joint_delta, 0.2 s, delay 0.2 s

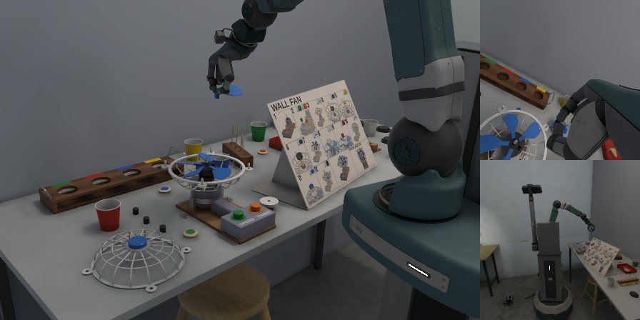R joints 79 9 112 22 12, 186 -517 299, 13 0 -99, 3 -100 0, 0, tips 18 35 107, 19 55 108, 7 45 62. Torso joints 638. Base. Camera 672 505 580, -44 -82 -37, -88 47 2

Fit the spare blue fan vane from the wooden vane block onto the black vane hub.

R496568547388536499t501506497i501494497m500500500 B500500500
